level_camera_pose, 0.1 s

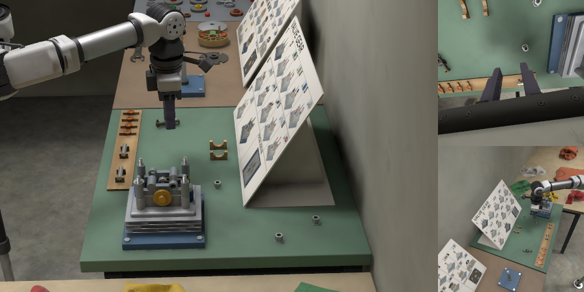R -115 755 1381, 0 100 0, 15 0 -99, 33. Base. Camera 890, -1 51 86, 100 1 0
R471689595500600500515500401033 B500500500

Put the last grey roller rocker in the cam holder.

R470693609500600500517501402033
